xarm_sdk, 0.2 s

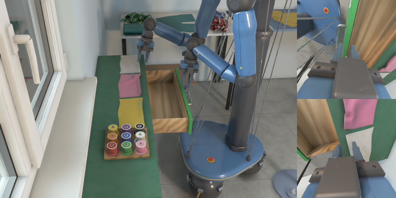R 488 -158 831, 19 0 -98, 98 0 19, 36. L 258 65 796, 10 0 -100, 100 -1 10, 27. Base. Camera 565 1553 1682, -5 -83 -55, -100 7 0
right.set_servo_cartesian([488.3, -157.8, 831.2, 168.9, 0.0, 89.8])
right.set_gripper_position(325)
left.set_servo_cartesian([258.4, 65.3, 796.2, 174.4, 0.0, 89.2])
left.set_gripper_position(243)
base.move(0.0, 0.0, 0.0)

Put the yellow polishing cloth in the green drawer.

right.set_servo_cartesian([491.9, -122.9, 830.0, 169.7, -0.1, 89.8])
left.set_servo_cartesian([287.6, 96.3, 804.9, 174.0, -0.4, 89.2])
base.move(0.0, 0.1, 0.0)
